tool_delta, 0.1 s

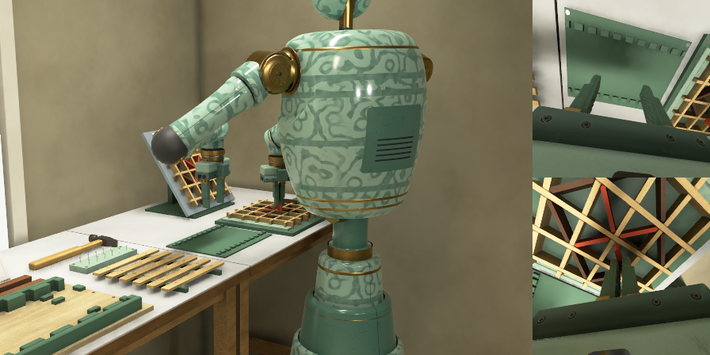R 41 508 2130, 0 100 0, 96 0 28, 5. L -151 456 1931, 0 100 0, 50 0 87, 60. Base. Camera 569, 0 20 98, 100 0 0

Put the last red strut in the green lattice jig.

R498497504501500501495 L500500500500500500500 B500500500
